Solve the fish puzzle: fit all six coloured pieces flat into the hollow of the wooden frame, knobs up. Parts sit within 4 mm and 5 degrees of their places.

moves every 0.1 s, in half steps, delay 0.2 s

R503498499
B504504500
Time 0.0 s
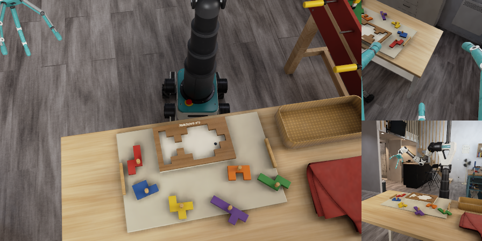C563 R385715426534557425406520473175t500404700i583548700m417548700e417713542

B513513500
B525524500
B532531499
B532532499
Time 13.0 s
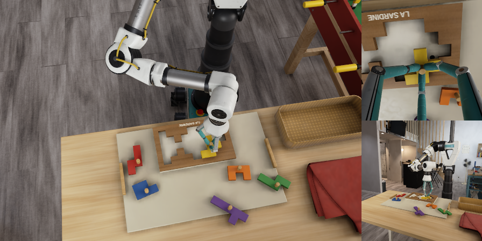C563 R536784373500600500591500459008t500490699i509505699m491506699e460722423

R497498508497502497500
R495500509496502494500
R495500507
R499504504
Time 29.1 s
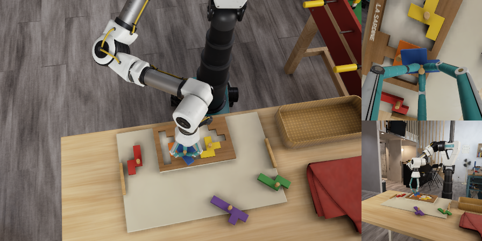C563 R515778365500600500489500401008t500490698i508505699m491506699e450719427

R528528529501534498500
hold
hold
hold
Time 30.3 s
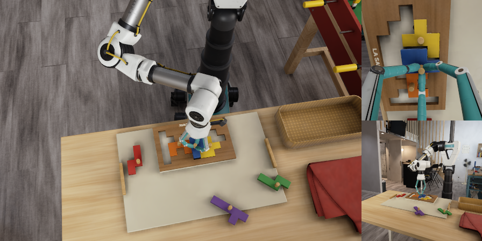C563 R521783371501600501463501407008t500490698i508505699m490506699e452724430

hold
R504498501499500502500
R506500502497500503500t500517494m522483488
R506502502497502503500
R505504504
R503506503
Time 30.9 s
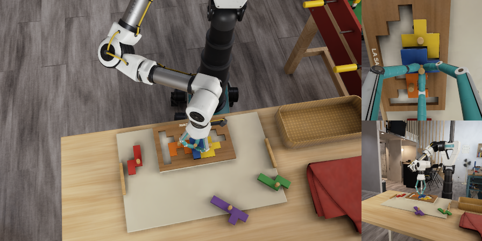C563 R521783370500600500463500407008t500489698i508505699m490506699e453724429

R501508503
R502510501
R502512501
R502512501
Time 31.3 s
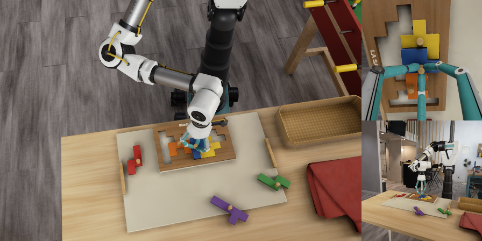C563 R522785371500600500462500407008t500489699i508505699m490505699e453724430

R502514501
R502512501
hold
hold
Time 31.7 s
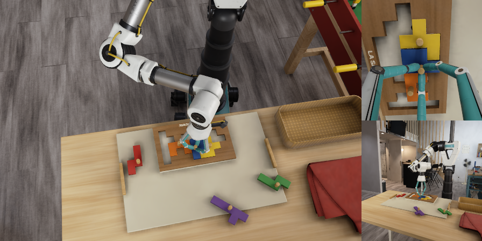C563 R522787370500600500462500407008t500489699i508505699m490505699e454725430

Rt500516494i480487490m521485489
Rt500508498i490494496m511492496
R501496503t500499500i500500501m500500501
R501494503i501501500m499501500
R501492503t500499500i501501500m499501500
R502482501t500498500i501501499m499501499
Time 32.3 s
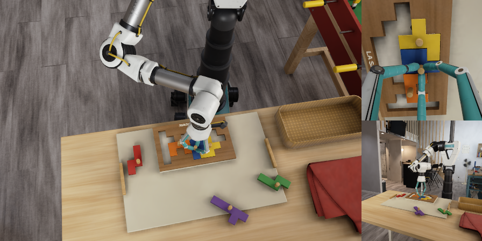C563 R522787370500600500462500407011t500487699i509505700m489507700e454725430

R504470495t500497500i502501500m498501500
R515462474500508500500t500491500i509505500m493504500
R530462449498518499500i509505500
R548470417498530499500
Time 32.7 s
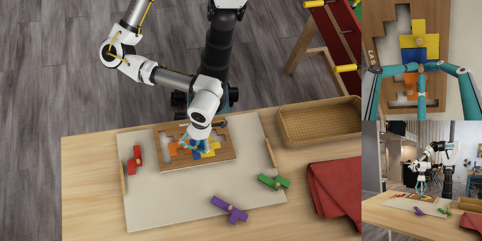C563 R522784369500600499462499408019t500483699i512507699m486508699e454724429

R563482391496538499500m498501500
R574490371494544498500e606484425
R580496360494548498500e617474424
R582496355492550497500e626466423
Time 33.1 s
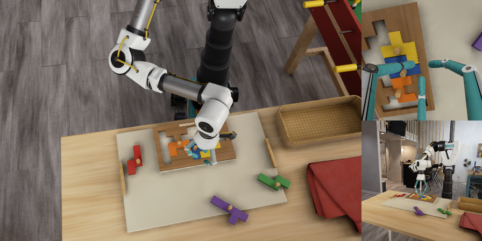C563 R530781354500600499446499416032t500478699i519511699m481511699e467723420

R582496355492552497500e633456427
R580502360493550495500
R574508371493546495500
R559514396492538497500
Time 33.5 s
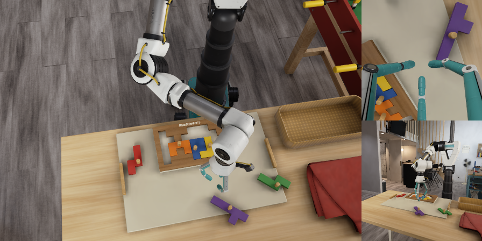C563 R542781332501600497425499433032t500478699i519511699m481511699e487717408

R544514422494528498500
R526510454494518498500
R512504477
hold
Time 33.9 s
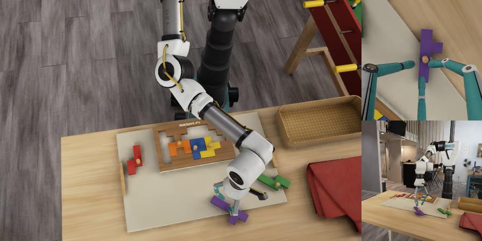C563 R550783317502600495415499447032t500478699i519511699m481511699e504709401

hold
hold
hold
R502508501t500504500i497498500m503498500
R503518499t500504499i494497498m506496498
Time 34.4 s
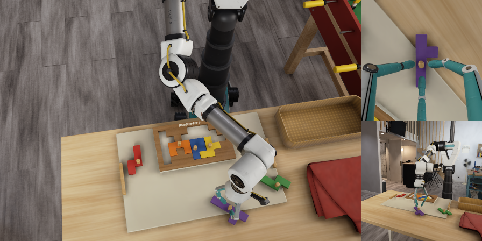C563 R550784316502600493414498449032t500478699i519511699m481511699e504709401

R504528499t500501500i499499500m501499500
R504532499t500502499i497498499m503498499
R502528501t500508498i490494497m510494497
R501522503t500500501i499500500m501500500
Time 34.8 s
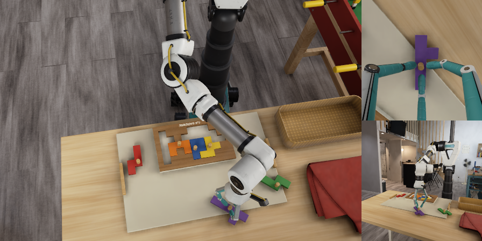C563 R551787315502600494414498449024t500481699i516509698m484509699e506709402

R501514503t500505499i494496498m507496498
Rt500496502i507504503m493504503
Rm495503502
Rm493504502
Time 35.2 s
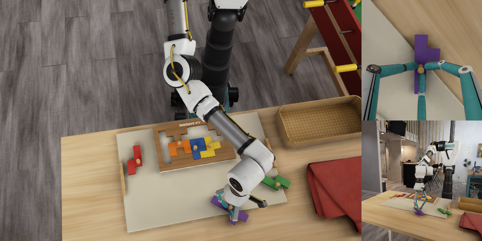C563 R551791315502600493414498449013t500485698i510506697m489506698e508710402

Rm498501500
hold
Rt500503500i497498500m503498500
Rt500506500i495497500m504498500
Rm504498500
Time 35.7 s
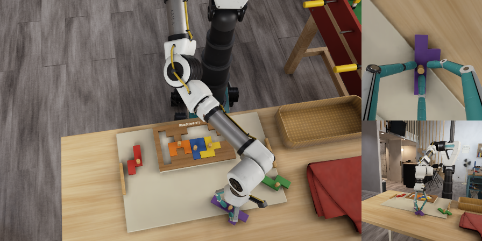C563 R551791315502600493414498449024t500482700i516509700m484509699e508710402

Rt500506500i495497500m504497500
Rt500506500i495497500m504497500
Rt500502500m504497500
Rt500503499i498499499m503499499
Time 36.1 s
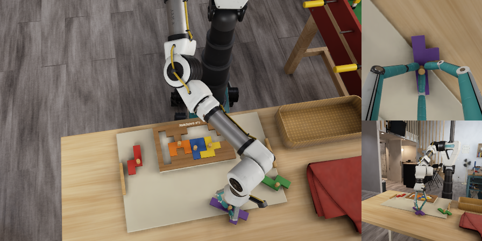C563 R551791315502600493414498449011t500489700i510506700m488507700e508710402

Rt500510496i490494495m511494495
Rt500517493i481489491m520489491
Rt500520491i475486488m525485488
R501494504t500519492
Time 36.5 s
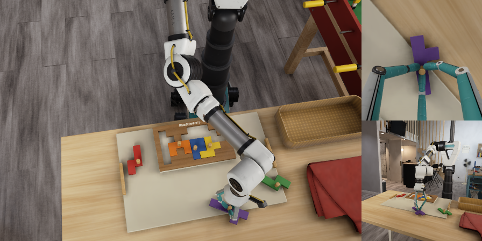C563 R551791315502600493414498449009t500491699i509505699m489507699e508710402

R501484504500498500500t500518493m524484488
R495470507500494500500
R482448521500478500500
R464432538500458500500e412508503
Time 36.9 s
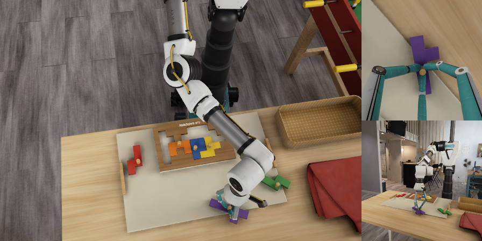C563 R551789315502600493414498448008t500492699i508505699m490507699e507710402

R436432563500430500500e370516514
R417440581500408500500e347516526
R403460598502390501500e339514537
R396478606502380501500e338508546
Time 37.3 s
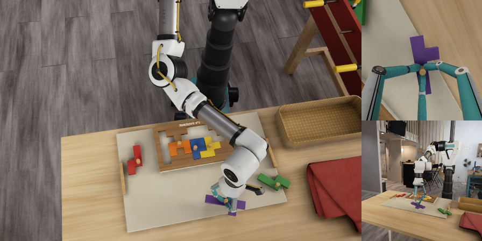C563 R543780322504600493433498426008t500492699i508505699m490507699e490713404

R393490609504376501500
R390496610504374501500
R391496608504374501500
R391498608502374501500
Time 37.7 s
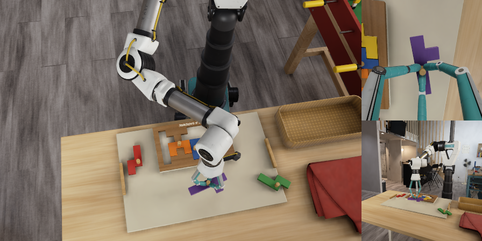C563 R527777338506600497490497401008t500492699i508505699m490507699e465714412

R393498609502374501500
R393498609502374501500
R396498606504376501500
R401496601504382501500
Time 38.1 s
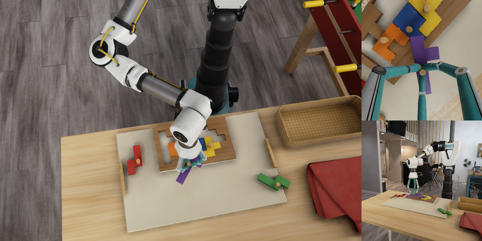C563 R510777355506600501554497416008t500492699i508505699m490507699e445710423

R417496586504398501500
R433500570502420501500
R459512545502448501500t500517494i475487488m524483488
R478524526502472501500
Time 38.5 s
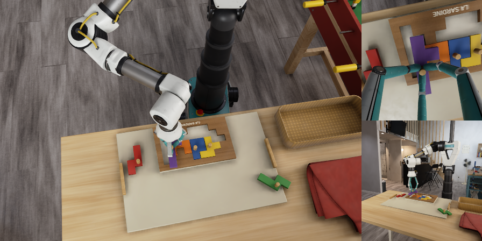C563 R496777369504600505591498458008t500492699i508505699m490507699e431703433

R492530512
R499530504
R501522503e499500502
hold
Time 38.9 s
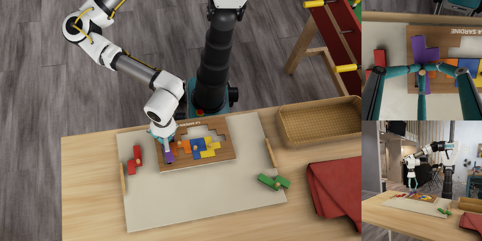C563 R493782372503600506595499470008t500491699i508505699m489506699e429703435

hold
hold
hold
hold
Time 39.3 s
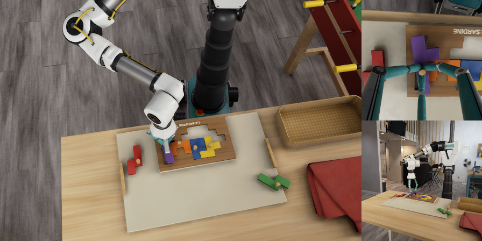C563 R493783372503600506595499470008t500491699i508505699m489506699e429703435

R501496503498504499500
R499496502496514499500
R499498504496522499500
R498500506496526499500
R498504506496522499500
R499506504
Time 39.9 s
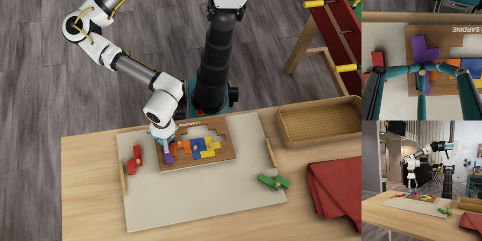C563 R493783372504600504593498463008t500491699i508505699m489506699e428703437

R499508502
R501508503
R502510501500502500500
R503512503
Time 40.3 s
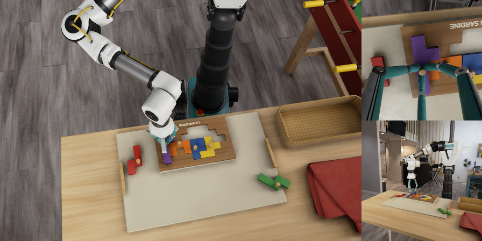C563 R492785373505600503590497456008t500491699i508505699m489506699e427703438

R501514503
R501514503
R502512501
R502508501
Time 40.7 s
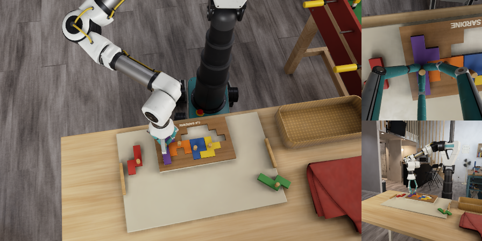C563 R492787373505600503590497456008t500491699i508505699m489506699e428704438

R502498501
hold
hold
hold
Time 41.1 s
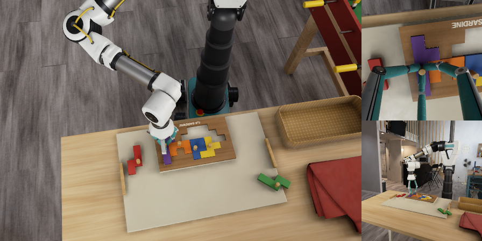C563 R492787373505600503590497456008t500491699i508505699m490506699e428704438

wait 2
R504490501
R504484501
R504476501
R502474501
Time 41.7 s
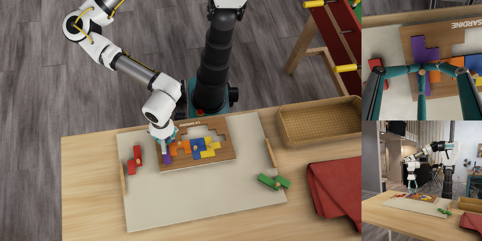C563 R493786373505600503590497456008t500491699i508505699m489506699e428704438

hold
R501486503
hold
hold
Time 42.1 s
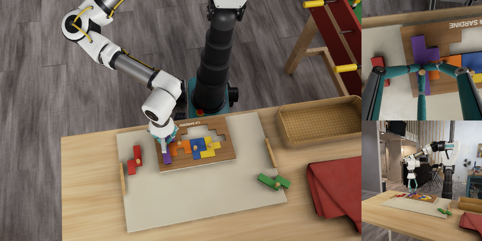C563 R493784372505600503590497456008t500491699i508505699m489506699e427703438

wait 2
R504500501502500501500
R504500501504498501500
R504504501506498502500
R502506501
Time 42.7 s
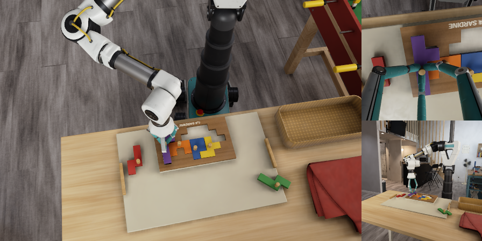C563 R493783373505600503590497456008t500491699i508505699m489506699e428703437

R502508501
R501510503
R501512503
R501512503
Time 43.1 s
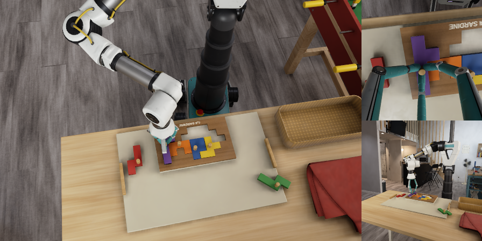C563 R493785373504600506590499456008t500491699i508505699m489506699e429704437

R501514503
R501514503
R503512503
hold
